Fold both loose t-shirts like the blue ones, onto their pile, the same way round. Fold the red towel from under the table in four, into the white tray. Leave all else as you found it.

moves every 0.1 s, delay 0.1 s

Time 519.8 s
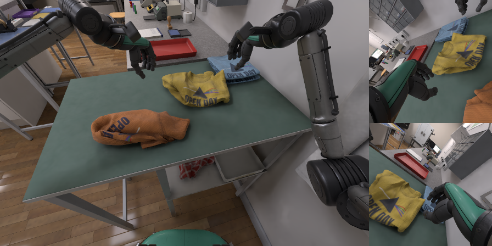C549 R545557370491595530475469592030t515524624i521569625m504569625r488570622l472571609e586576280 L470563366506599510455512412030t515475624i522430625m504430625r487430622l473428609e399541281 E500542

hold
hold
hold
B501501505
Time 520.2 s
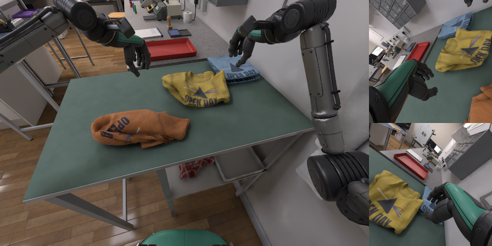C549 R546555371491595530474469591030t515524624i521569625m504569625r488570622l472571609e586575281 L467563367505599509456510411030t515475624i521430625m504430625r487430622l473428609e398540281 E500542

B503505519
B507510536
B510514551
B511516558
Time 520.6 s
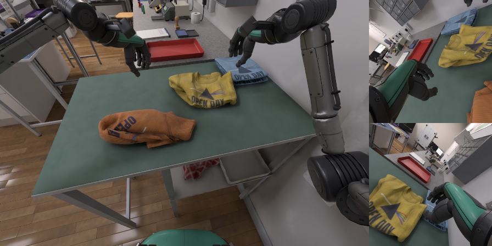C549 R546555371491595530474469591030t515524624i521569625m504569625r488570622l472571609e585575281 L467563367504599510456510411030t515475624i522430625m504430625r487430622l473428609e397540282 E500542

L498501501 B510516558
B509513549
B506509534
B503504516
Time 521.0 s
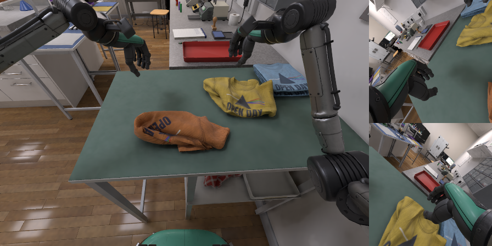C549 R546556371492595530474469592030t515524624i521569625m504569625r488570622l472571609e586575282 L467563367505599509456511411030t515475624i521430625m504430625r487430622l473428609e398540280 E500542

hold
hold
hold
hold
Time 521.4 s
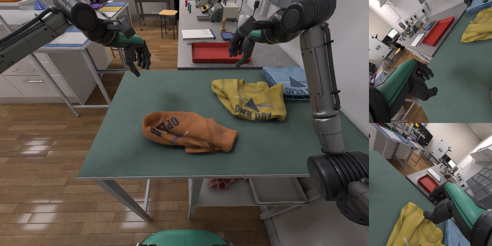C549 R546556371491595530474469592030t515524624i521569625m504569625r488570622l472571609e586575281 L467563367505599509456511411030t515475624i521430625m504430625r487430622l473428609e398540281 E500542

hold
R500497500 L500497500
R501489499e501489499 L501489499e505504500
R501480498501500500500e502479496 L501480499501500500500e510504499
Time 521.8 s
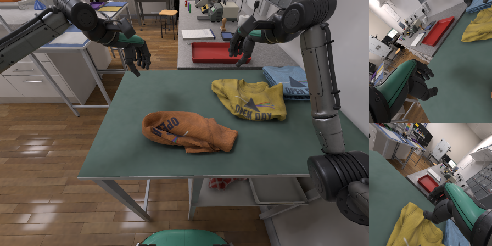C549 R546555371491595530474469591030t515524624i521569625m504569625r488570622l472571609e586575281 L467563367505599509456511411030t515475624i521430625m504430625r487430622l473428609e399540281 E500542

R500474498e501473496 L500474499e512498498
R499475498e500473497 L499475498e513495499
R500478500e500474497 L499478500e513494499
R500484502e500477495 L500484501e512493498
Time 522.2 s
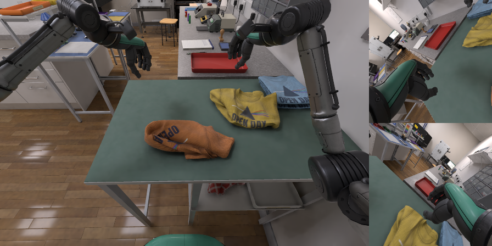C547 R546554374491595531474468591030t515524624i521569625m504569625r488570622l472571609e586574284 L467561371505599510456511411030t515475624i521430625m504430625r487430622l473428609e403549285 E500542

R500492502499500500500e501483494 L501492501499500500500e511497498
R500499501 L501499501e508503499
Le504505500
hold
